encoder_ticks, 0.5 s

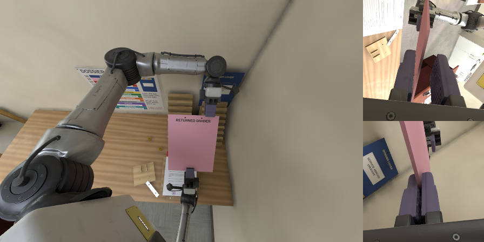R joints -22 -7 -27 89 -26 62 -78, 287 58 321, 55 46 70, -54 -44 72, 2. L joints 86 39 -89 90 131 -88 -1, 484 134 521, -54 -44 -71, -55 -45 70, 22. Torso joints 600. Base. Head 42 62. Camera 208 43 950, 35 31 -88, 67 -74 0
1802,1965,1739,3060,1757,2754,1160,2,3027,2491,1031,3074,3543,1044,2039,22,600,0,0,2048,2525,2753

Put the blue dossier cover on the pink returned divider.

1716,2013,1759,3028,1739,2702,1144,0,3108,2457,998,2947,3432,980,1975,62,596,0,0,2048,2525,2753
